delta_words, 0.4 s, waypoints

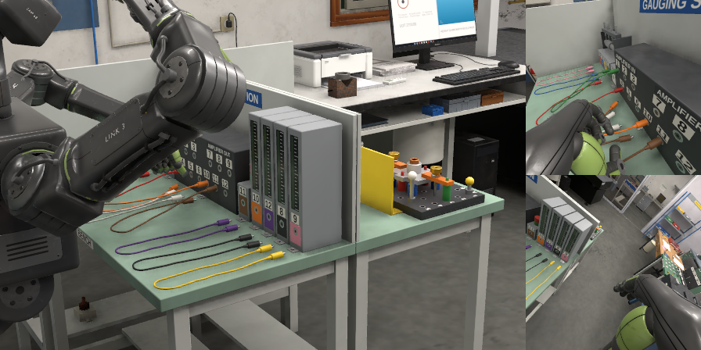R -121 270 1248, 0 100 0, 85 0 53, 96, tips 15 -12 123, 21 106 124, 4 106 125, -13 107 122, -28 104 102. L -221 610 1884, 43 87 26, 48 3 -88, 7, tips 17 -32 106, 18 -63 108, 7 -43 74, -10 -40 66, -21 -39 59. Base. Camera 710, -1 31 95, 100 3 0

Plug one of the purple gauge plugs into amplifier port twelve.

R away 1 tipaway 0 L right 0 tipaway 0 close 1t500500500i501500500m500500500r500500500l500500500 B499438500
